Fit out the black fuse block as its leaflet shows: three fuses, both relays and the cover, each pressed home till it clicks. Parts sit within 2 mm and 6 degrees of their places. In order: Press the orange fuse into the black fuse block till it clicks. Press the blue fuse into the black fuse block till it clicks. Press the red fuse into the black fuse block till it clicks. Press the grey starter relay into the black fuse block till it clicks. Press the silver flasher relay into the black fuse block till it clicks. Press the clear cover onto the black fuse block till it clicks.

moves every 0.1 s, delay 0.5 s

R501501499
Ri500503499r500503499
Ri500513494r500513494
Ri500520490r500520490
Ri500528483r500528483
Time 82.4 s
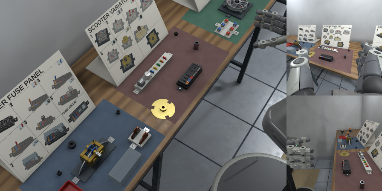C553 R616750513404512523525510596152t500408676i530590678m500590678r470590678e661650467

Ri500522485r500522485
Ri500512491r500512491
Ri500506495r500506495
Ri500503497r500503497
Rt500501500m500499500
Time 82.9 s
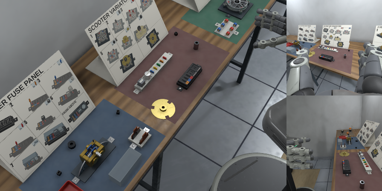C553 R616750513404512523525510596152t500408676i530606671m500590678r470606671e661650467

R497501501498501498500t500509500m500491500
R491502505495502494500t500512500m500488500
R485504508492504491500t500511499m500489499
R482504510490506489500t500509499m500490499
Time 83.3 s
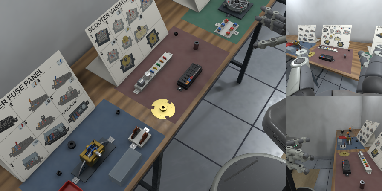C553 R616750513404512523525510596152t500407676i530622659m500590678r470622659e661650467

R481505512489507487500t500508500m500489500
R480505512489508487500t500507500m500488500
R479504512489509487500t500507500m500488500
R480504512490510487500t500507500m500488500
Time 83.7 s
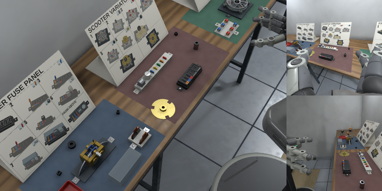C553 R612751515406521525528515595136t500418676i530621660m500578678r470621660e656647461

R480504512491510487500t500507500m500488500
R478505511491511488500t500508500m500488500
R476506510490512489500t500509500m500488498
R475506509490512490500t500509500m500488493
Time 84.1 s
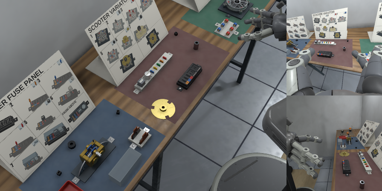C553 R602754522416545530544526586111t500428676i530621660m500563678r470621660e651641446

R475506508491513491500t500510499m500488487
R474507505492513492500t500510500m500487485
R474507503492513493500t500510500m500489489
R475507502492513495500t500509498m500490494
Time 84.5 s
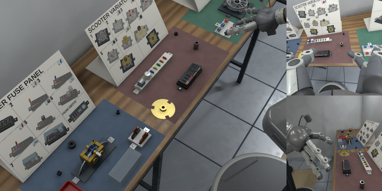C553 R592757527430563534562530572088t500436676i530621660m500548677r470621660e651639437

R475507501493512497500t500511491m500491498
R475508499493512498500t500512487m500494500e473506512
R475508497493513498500t500512484e469506509
R474507496493513499500t500512489
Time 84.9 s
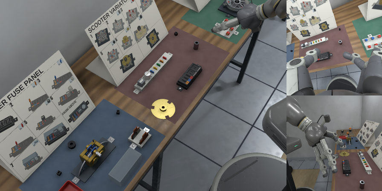C553 R582760530444574536576531557064t500446676i530621660m500533662r470621660e647640436

R476507497493512499500t500509494m500499500
R477507496493512499500t500507498
R474508495492513499500t500505500
R472508495490514498500t500504501
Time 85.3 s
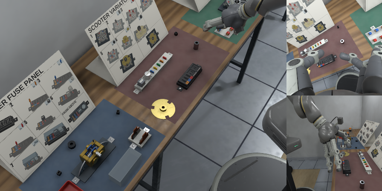C553 R569764530455581537588533535038t500463661i530621660m500525660r470621660e640641438

R471509496490515497500t500503501i500505496r500505496
R471508495490515497500
R472508495489514496500i500503497r500503497
R473508496489513495500
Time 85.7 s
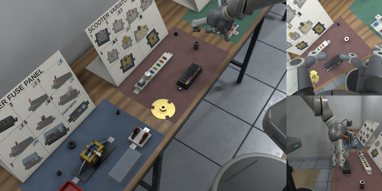C553 R559767529462585535592535517030t500471657i530621660m500524660r470621660e627644438

R473508497490513495500
R475508497490513495500
R476508497489512494500
R476509498490512494500
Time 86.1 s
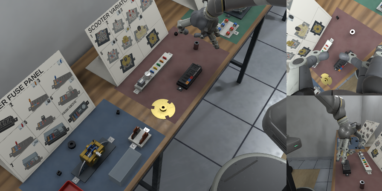C553 R546770528473592527595530490027t500473658i530625657m500524660r470625657e607652434

R477511497491512494500
R479512496491511494500
R480514497492511494500
R482518498493510494500
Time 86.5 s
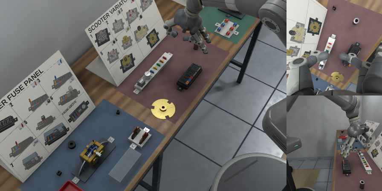C553 R535774527487598516593518467027t500473658i530625657m500524660r470625657e591664435

R486523497495508495500
R490527498497505497500
R495526499498503499500
R499522499
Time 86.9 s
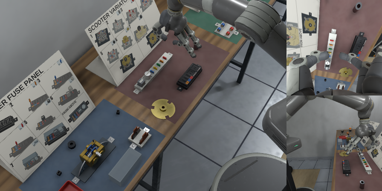C553 R524780526500600502585501447027t500473658i530625657m500524660r470625657e579679442

R501513499
R502505499
R502500499
hold
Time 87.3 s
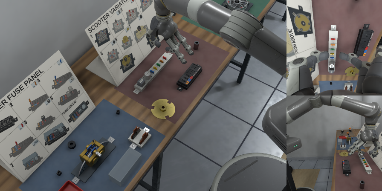C553 R520791525505600497581494441027t500473658i530625657m500524660r470625657e573691448

hold
hold
hold
hold
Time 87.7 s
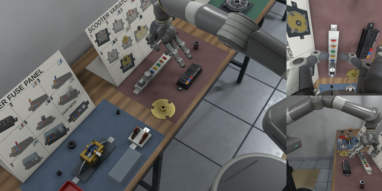C553 R520793525504600497581495441027t500473658i530625657m500524660r470625657e572692448

hold
hold
hold
R502500498
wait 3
R501515498
R501528498
R501531499
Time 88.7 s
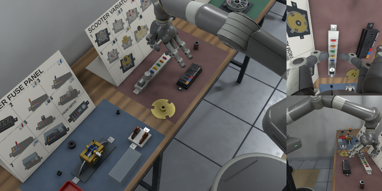C553 R520793525504600497581495441027t500473658i530625657m500524660r470625657e572692448

R501525499
R502516498
R501510498
hold
hold
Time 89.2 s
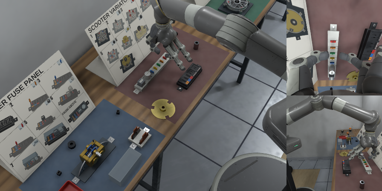C553 R520803525505600497581494442027t500473658i530625657m500524660r470625657e570696449

hold
hold
Rt500504500m500495500
Rt500505500
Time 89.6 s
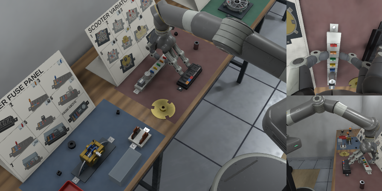C553 R520808524504600497581495441027t500473658i530625657m500524660r470625657e569698449

Rm500495500
Rt500504500m500495500
Rt500503500m500495500
Rt500504500m500495500
Rt500504499m500495499
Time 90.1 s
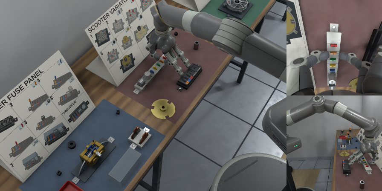C553 R520807525504600497581495441022t500476658i530625657m500521660r470625657e569698449

Rt500499499m500495500
Rt500502498m500496498
Rt500506496i500494505m500490494r500494505
Rt500512494i500493506m500484490r500493506
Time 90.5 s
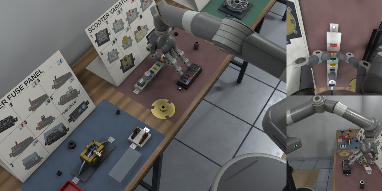C553 R520807525504600497581495441012t500480659i530625657m500515660r470625657e569698449

Rt500513493i500493506m500482488r500493506
R501499499t500514493i500492506m500481488r500492506
R501493499i500492506r500492506
R502484498i500492506r500492506
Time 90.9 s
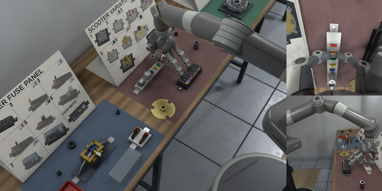C553 R520807525504600497581495441011t500479658i530624658m500514661r470624658e569698449

R509478490501500501500i500492505r500492505
R516478481501500502500i500492505r500492505
R523483470501500502500i500492505r500492505
R529490464502500502500i500492504r500492504
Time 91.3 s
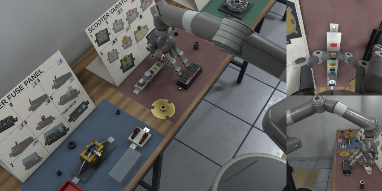C553 R520805525504600497581495441011t500480659i530613666m500514660r470613666e570698449

R531496462503500503500
R531498461502499503500
R529500464502500502500i500496502r500496502
R526502469502500502500
